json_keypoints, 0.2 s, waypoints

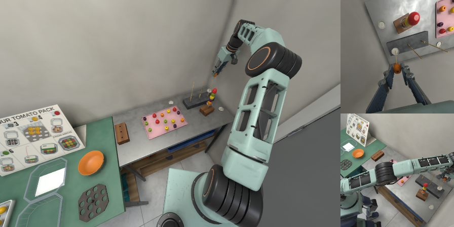R 742 -74 262, 22 12 -97, -50 87 0, 25. Camera -6 145 716, 60 8 -79, 14 -99 0
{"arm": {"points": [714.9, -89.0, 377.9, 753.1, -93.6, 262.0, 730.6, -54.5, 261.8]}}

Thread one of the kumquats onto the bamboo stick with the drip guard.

{"arm": {"points": [714.1, -89.7, 347.2, 751.4, -92.7, 231.4, 730.9, -56.9, 231.2]}}
